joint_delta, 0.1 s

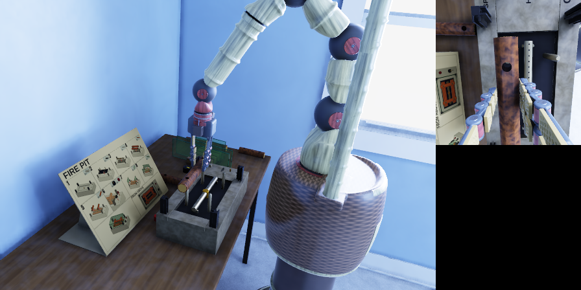R joints -18 2 40 108 -1 30 -79, 449 138 208, 1 -1 -100, -99 -15 -1, 33. Torso joints 283. Base. Camera -61 1087 793, 38 -82 -43, -89 -45 8

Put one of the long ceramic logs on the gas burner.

R507500502501506496496467
